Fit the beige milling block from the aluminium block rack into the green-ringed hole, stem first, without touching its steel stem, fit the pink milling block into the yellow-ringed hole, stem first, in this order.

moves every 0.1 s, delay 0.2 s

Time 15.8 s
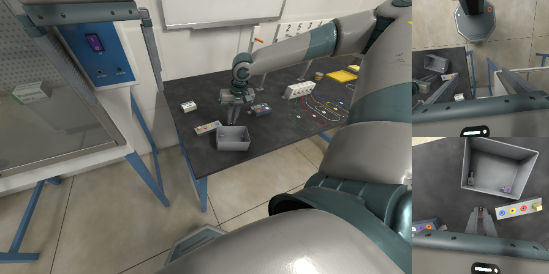C549 R530615377500600508400500492013e606515349 L458541320500600500410500457128e386494281

R500501498501499500509
hold
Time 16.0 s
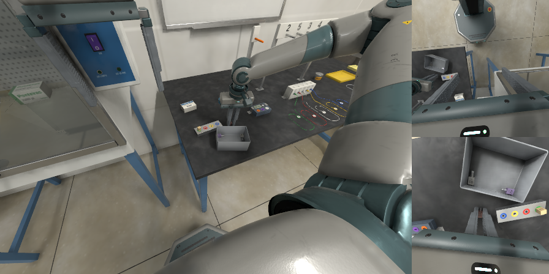C549 R531617377500600509400500491014e605514349 L458541320500600500410500457128e386493281

hold
R499499500499501500500
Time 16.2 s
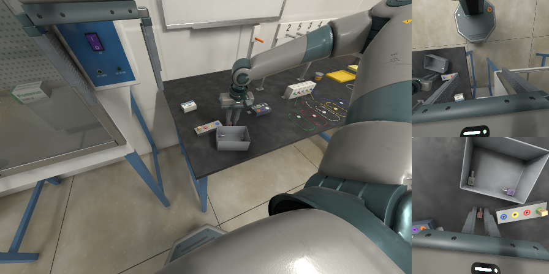C549 R531617377499600509400500490022e605514349 L458540320500600500410500457128e386493281

R499500501492501499500
R499499502485500498500
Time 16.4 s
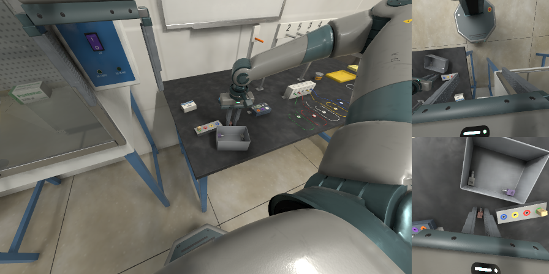C549 R531617377499600509400500490022e605514349 L458540320500600500410500457128e386493281

R499499502479500498500
R499498502476500498500e474504516
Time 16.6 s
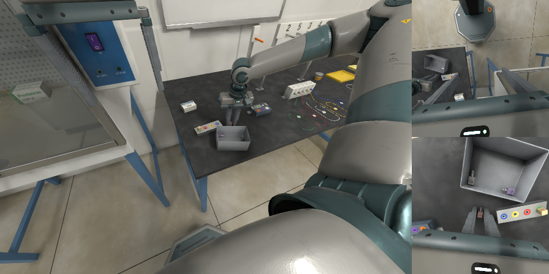C549 R531617378501600499400501491022e603514350 L458540320500600500410500457128e386493281

R499496502475500498500e469503517
R499495502476500498500e467506518
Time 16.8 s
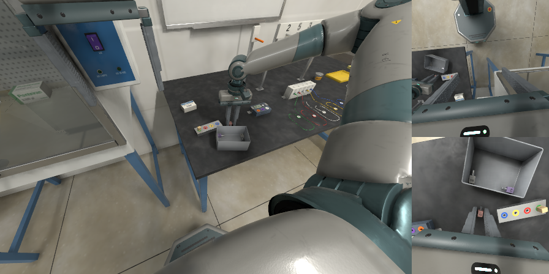C549 R531617378502599485400501491022e600515353 L458541320500600500410500457128e386493281

R498496502476500498500e467513519
R498496502476500498500e466519520
